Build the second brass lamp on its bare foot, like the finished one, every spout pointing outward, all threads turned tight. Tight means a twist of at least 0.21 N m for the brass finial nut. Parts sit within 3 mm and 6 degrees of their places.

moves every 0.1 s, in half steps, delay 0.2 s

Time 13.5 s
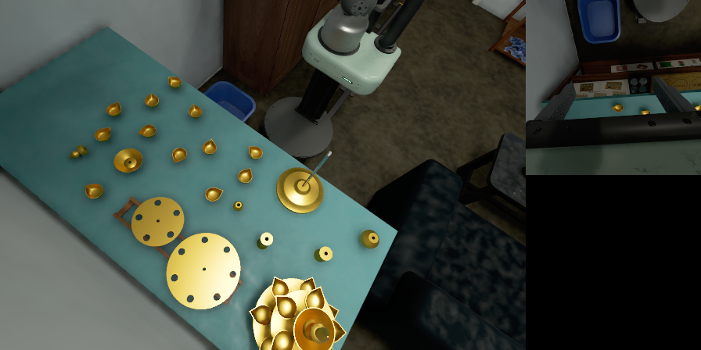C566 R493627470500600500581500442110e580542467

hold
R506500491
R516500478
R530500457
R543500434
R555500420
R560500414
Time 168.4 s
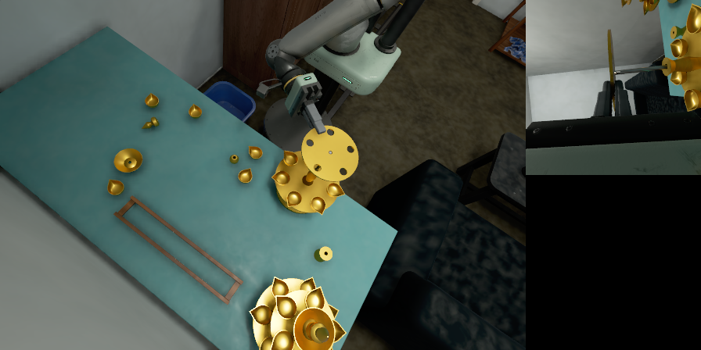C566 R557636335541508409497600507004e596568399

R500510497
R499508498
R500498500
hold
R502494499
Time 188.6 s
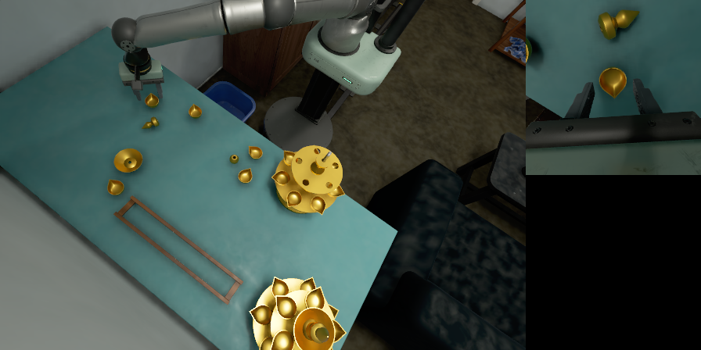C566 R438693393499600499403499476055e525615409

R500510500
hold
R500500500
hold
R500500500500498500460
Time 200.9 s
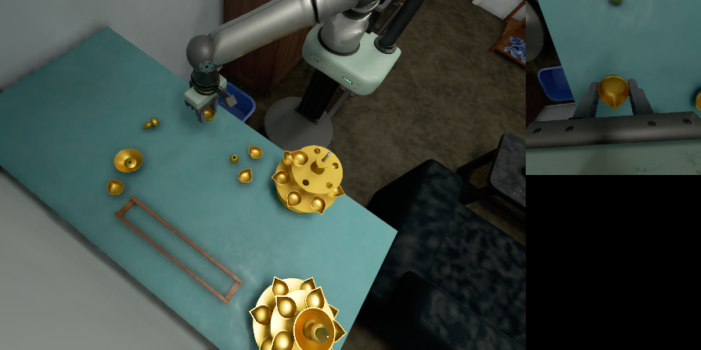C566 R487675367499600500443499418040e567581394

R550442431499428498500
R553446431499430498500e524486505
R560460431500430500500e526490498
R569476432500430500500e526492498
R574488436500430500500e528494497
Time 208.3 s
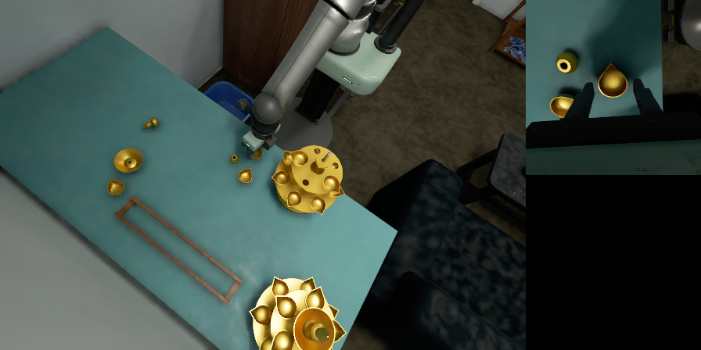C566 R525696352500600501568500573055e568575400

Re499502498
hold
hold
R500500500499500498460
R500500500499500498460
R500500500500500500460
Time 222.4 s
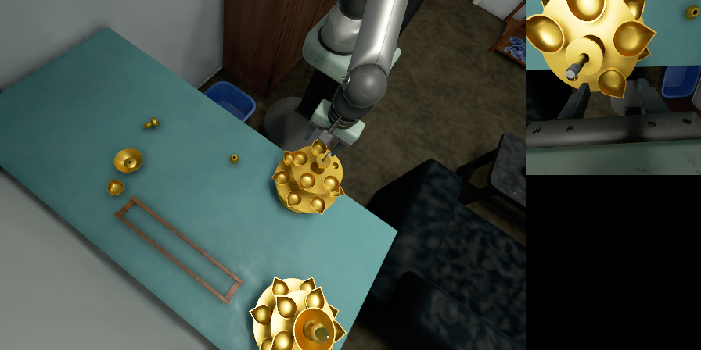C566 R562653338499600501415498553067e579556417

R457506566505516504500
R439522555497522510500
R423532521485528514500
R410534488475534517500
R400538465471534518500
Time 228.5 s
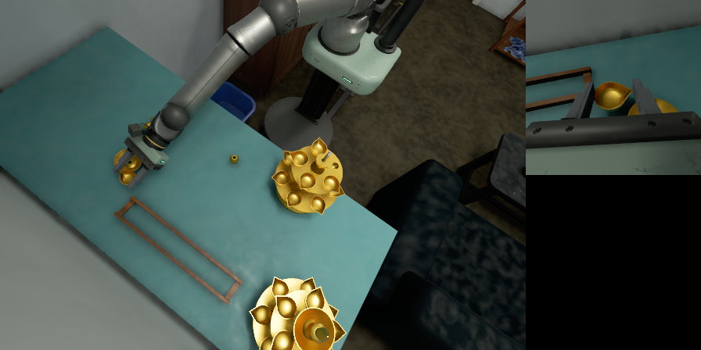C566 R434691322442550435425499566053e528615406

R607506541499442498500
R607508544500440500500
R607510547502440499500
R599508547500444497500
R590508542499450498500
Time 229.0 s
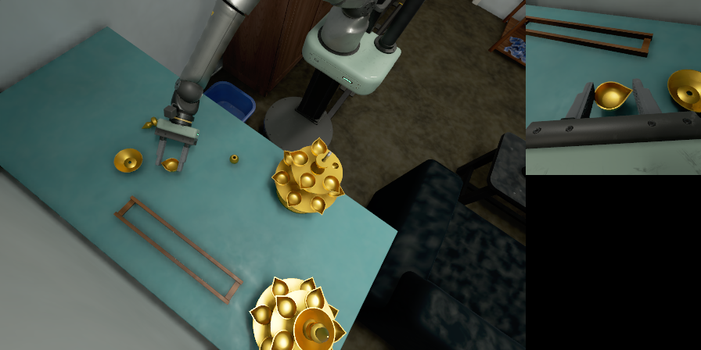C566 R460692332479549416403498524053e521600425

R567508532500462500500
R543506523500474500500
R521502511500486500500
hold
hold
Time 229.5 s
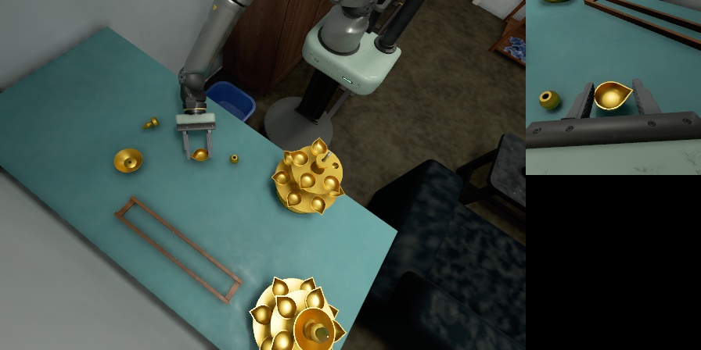C566 R482694342515549414402499483053e520597429

hold
R500506500
R500510500
R499512498
R500512500
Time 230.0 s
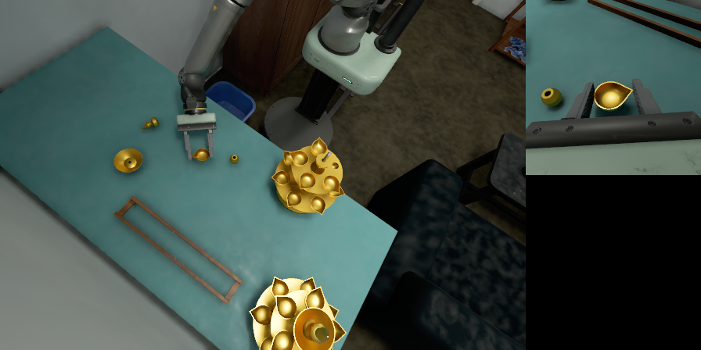C566 R482695342515550415402499482053e520597429

R500510500
R500508500
R500504500
hold
hold
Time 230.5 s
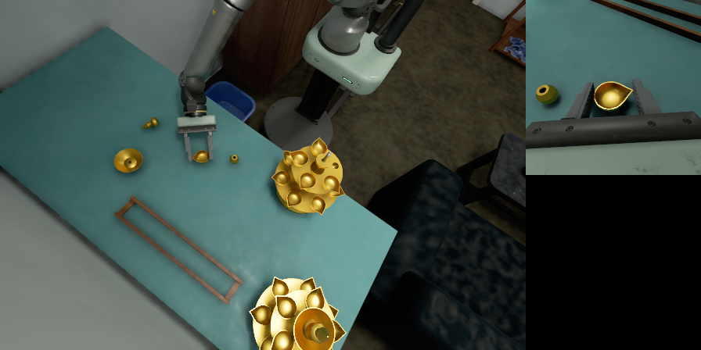C566 R482697342515549414402499482053e519599428

R500502500500500500514
hold
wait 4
R499492508
R497482515
R490470523499504496500
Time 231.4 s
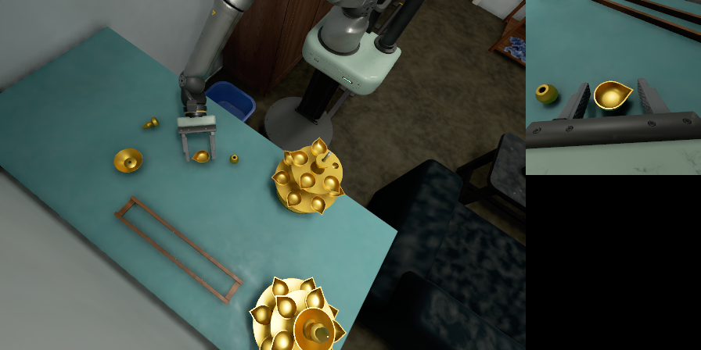C566 R482698342515549414402499482067e519600428

R481460525500510493500
R467456516496524485500
R453456498495538476500e503480523
R445458484494546469500
R439456479492550463500
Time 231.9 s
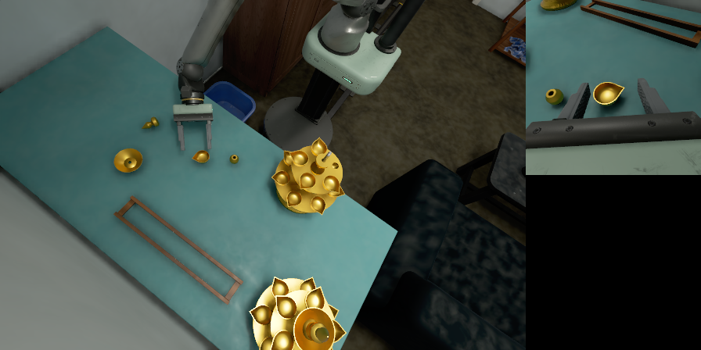C566 R479690347512548413401503488067e520593433

R440456478488552461500
R443458481487552460500
R448458485483548458500
R451460485482546456500
R455462487482546456500
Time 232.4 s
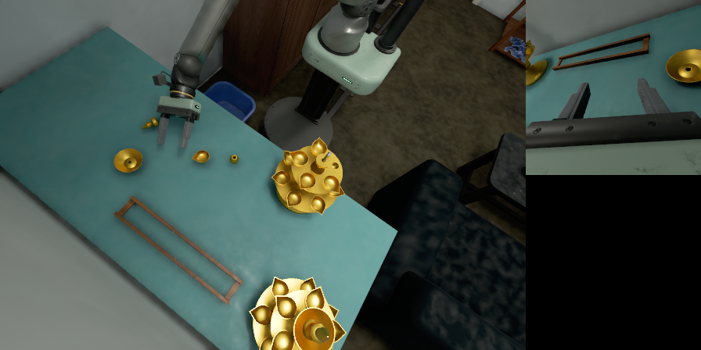C566 R462677342483541410415540535067e522590435

R460464488479544456500
R464470490478542454500e497498510
R467474490476540453500
R474480489476538453500
R479484489476536453500
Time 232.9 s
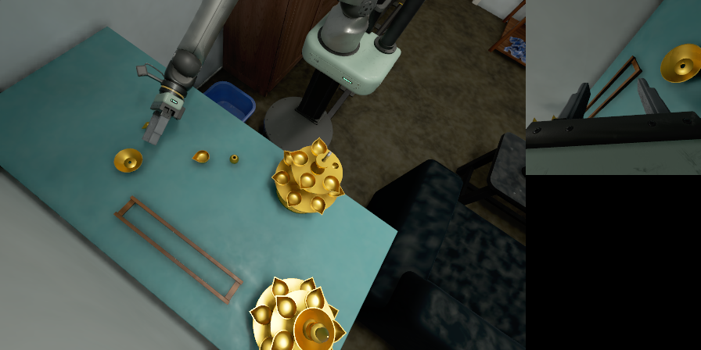C566 R450667338462536415461577550067e522588437

R482488486475536451500
R486492485474534449500
R493496485474532449500
R496496485474532449500
R501496482474530449500
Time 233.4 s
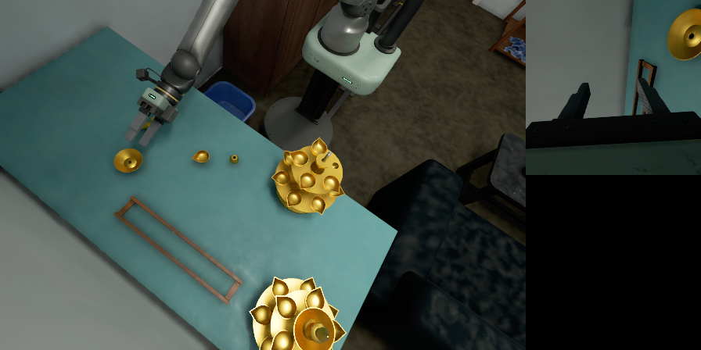C566 R444663335450538422519593532067e522589437

R506498478474530447500
R511500474476528445500
R520504470479526446500
R531514468486526445500
R546522468496524445500
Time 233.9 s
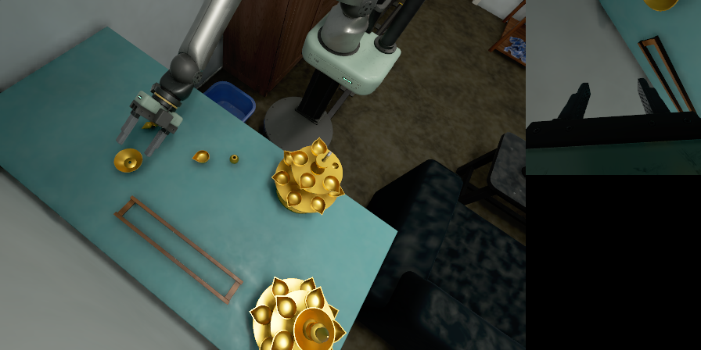C566 R445662329449545427568573498067e522590434

R545536483511524449500
R538546506523528455500
R526548531529538462500
R515544549531546468500
R511540557528552471500
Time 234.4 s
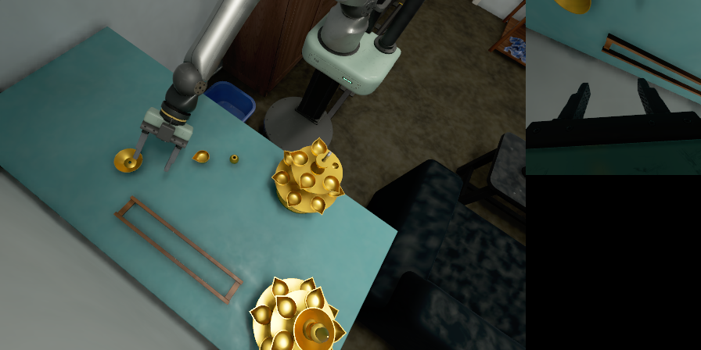C566 R455671324459569440591533476067e530587421

R515536556524556472500
R528532549518558471500
R538530544514558469500
R550532535512556466500
R561532527509554463500
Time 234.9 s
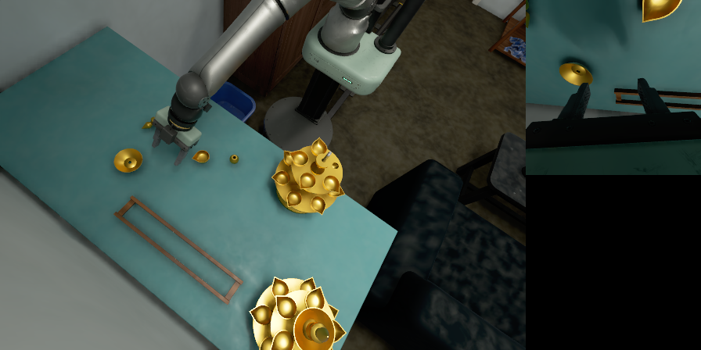C566 R461681338464591478577515438067e544588404

R569528520508552464500
R568524516506546465500
R553520510507534472500
R535512506505522481500
R518506504
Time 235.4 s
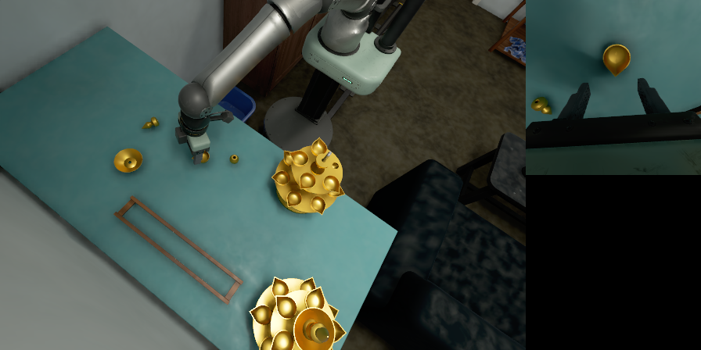C566 R478688345491600497540501408067e547592399

R505502504499502496500
hold
R499500498500500500500
hold
R500502500500500500488
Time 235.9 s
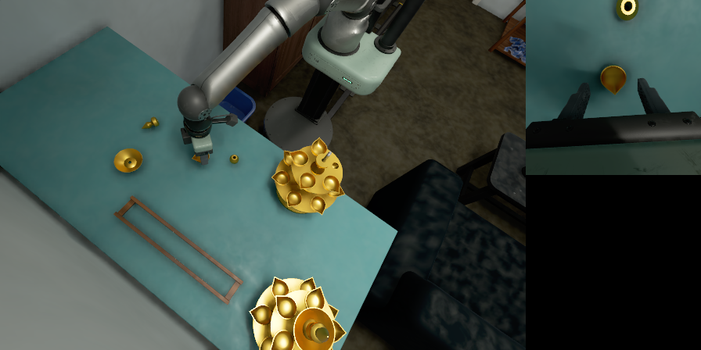C566 R483690346500600500530500405067e546594399

R500512503
R501526502500498500500
R500538500
R500544500501498502500
R500534500
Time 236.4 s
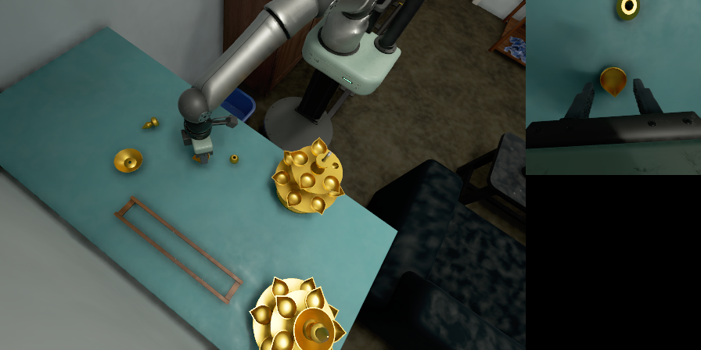C566 R483693346500600500531500405055e545595398

R502520499
R499508498
hold
hold
hold
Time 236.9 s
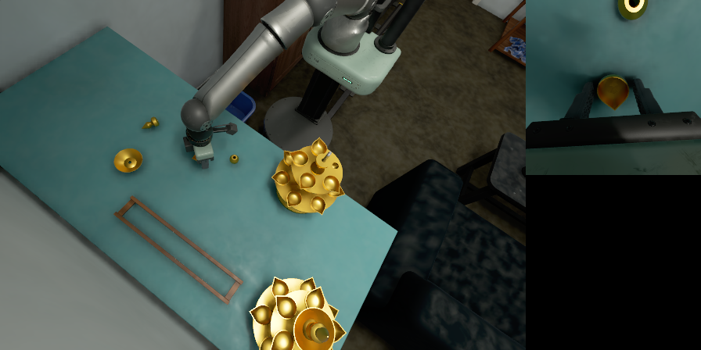C566 R483701345500600500531501405055e544599397

R500500500500500500460
R500500500500500500460
R500500500500500500460
R500500500500500500490
R501500502500500500490
R501500502500500500490
R500500500
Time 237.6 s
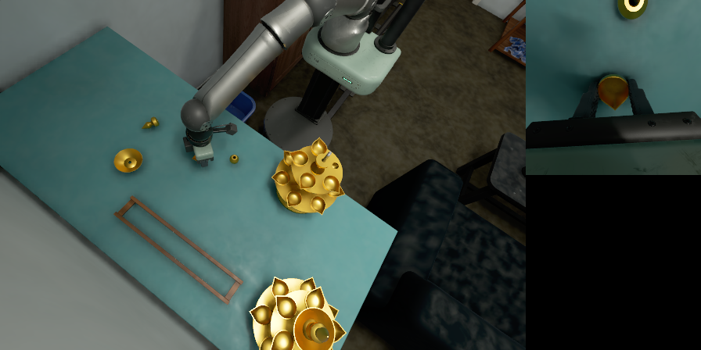C566 R483701345500600500531500405040e544599397

hold
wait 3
R500488500
R503476500500498500500
R511456501500490500500
R522438503500476500500
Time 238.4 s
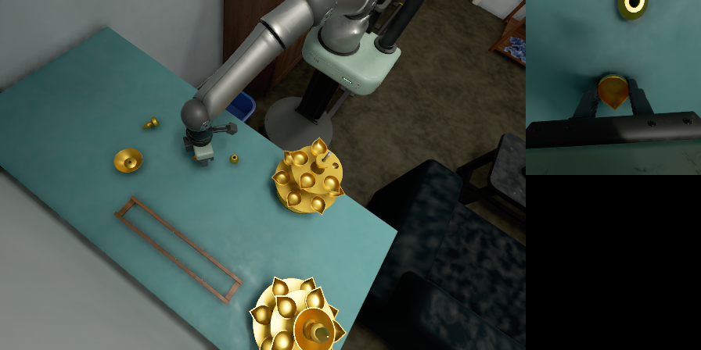C566 R483700346500600500531501405040e544599397

R542426508500458500500
R559422511500440500500
R567418512500430500500
R571418514502426499500
R574418514502426499500
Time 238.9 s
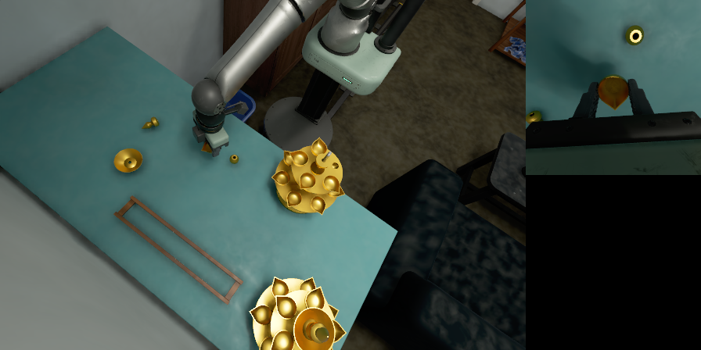C566 R492683347499600500560500420040e551583403

R573418512500426500500
R573418512500424500500
R574420511502424499500
R579432508502426499500
R586448500502424499500
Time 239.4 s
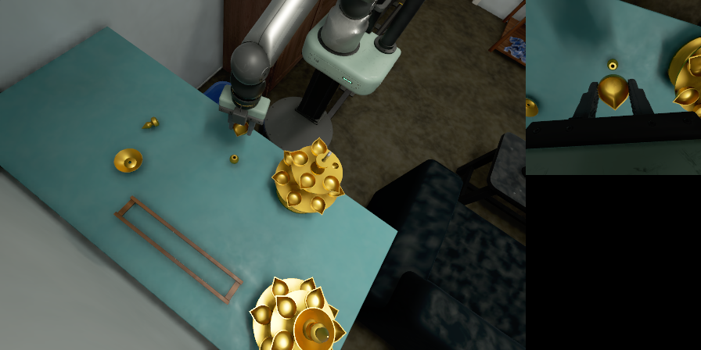C566 R512660351499600499598501480040e563563417

R595470490500424500500
R602488482500426500500
R605496480500426500500
R607498478500426500500
R610500479502426499500
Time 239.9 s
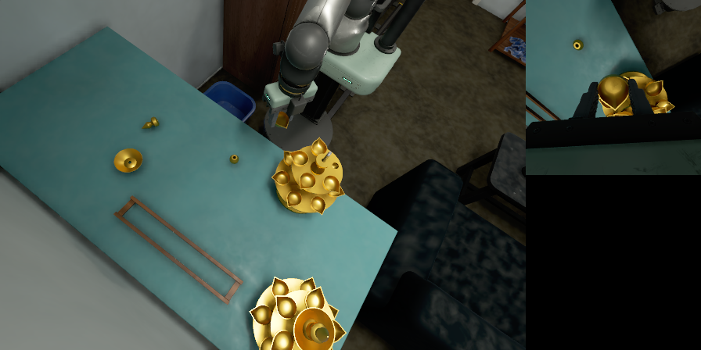C566 R538648350500600499586501550040e572554426

R606502477502426499500
R594506468499424498500e518504481
R578514458499426498500
R555524440500430500500
R529532430500436500500
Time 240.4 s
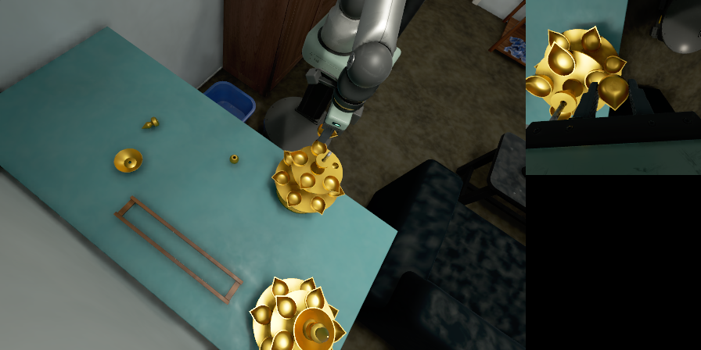C566 R566649343500600499531501595040e579552424

R515528441499452498500
R507518460499468498500
R501508482500484500500
hold
hold
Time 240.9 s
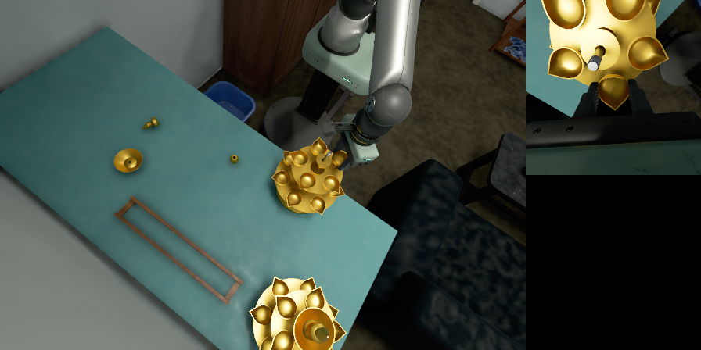C566 R575655328501600500478500598040e575562411

hold
R499504498
R497506500497500500500
R497510500
R500510500
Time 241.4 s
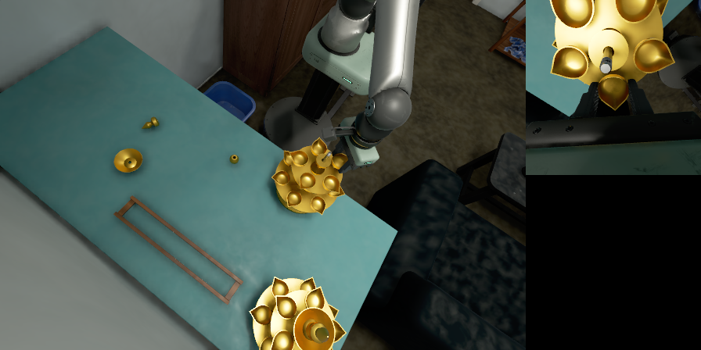C566 R575656327501600500477500597040e575562410

R502510499
R500508500
hold
hold
hold
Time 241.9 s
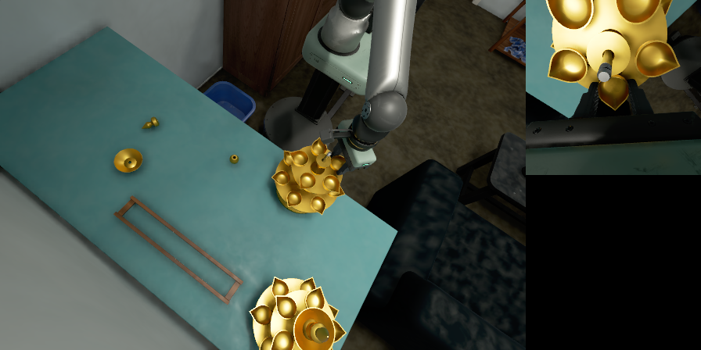C566 R575659327501600499476501597040e574563410

R500500500500500500515
hold
hold
hold
hold
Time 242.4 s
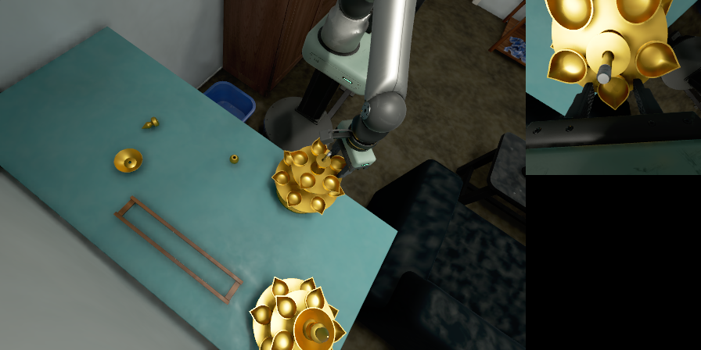C566 R575659327501600499476501597055e574563410

hold
R500490500500500500540
R498478501500502500540
R493466500501502502540
R483458501500500503510
R460464503499500506500
R433474508499500508500
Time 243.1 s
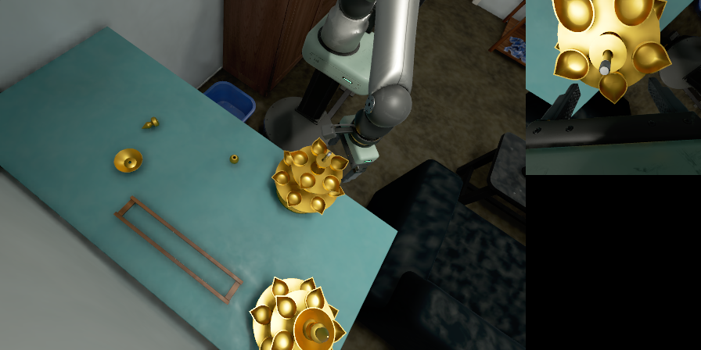C566 R573653327500600499477501597098e575562411

R410488508499500511500
R396496509497502512500
R390500508495502514500
R392498510497502515500
R390498511497502515500
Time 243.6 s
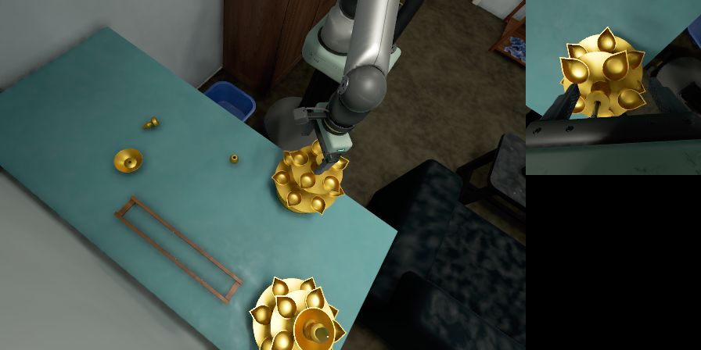C566 R551648329491600497478501597098e571560415

R392500510497502515500
R390500511498502514500
R392500510498500514500
R389498510497500515500
R392498510497502515500
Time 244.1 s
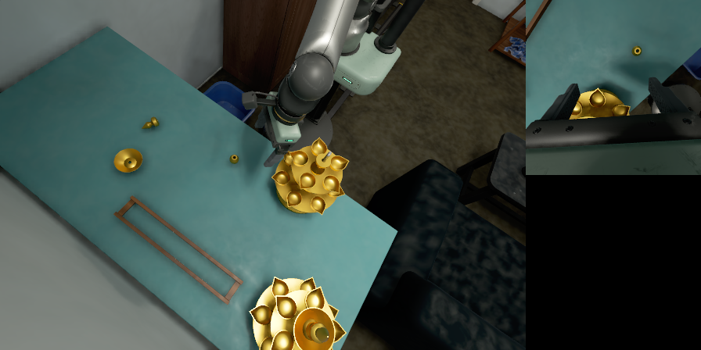C566 R520648332478597495479500598098e564563416

R392498510497502515500
R392500510497502515500
R392504510497502515500
R396510509497502515500
R405526510497502515500
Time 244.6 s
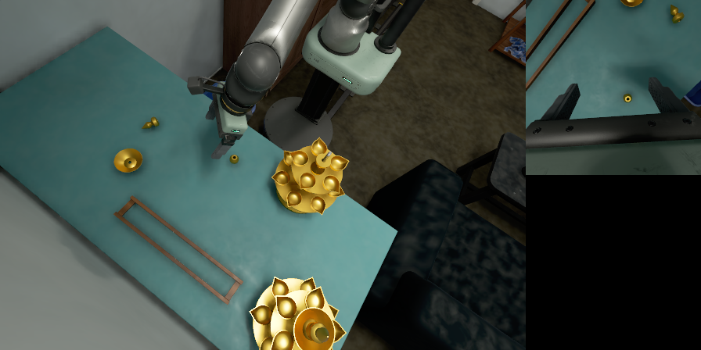C566 R490648335464593493481500598098e555568415

R410544508497500515500
R419560506497500515500
R422572507497502515500
R426576506498502514500
R425576504497502515500
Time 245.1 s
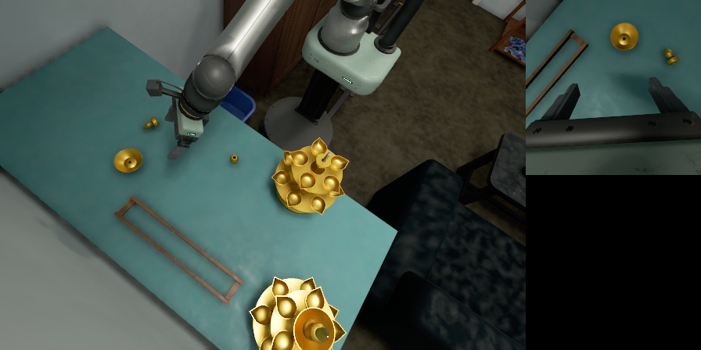C566 R464659337452587491482500598098e546578412

R426576506497502515500
R426576506497500515500
R429572506498500514500
R436564506497502512500
R454548502497502510500
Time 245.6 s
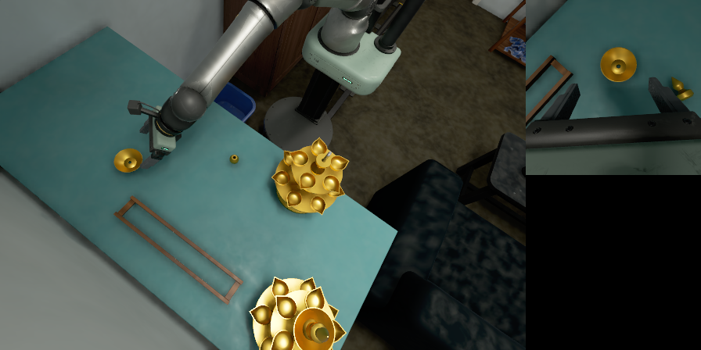C566 R445678339441580490483500599098e537596406

R471532502498500507500
R486514501
hold
hold
hold
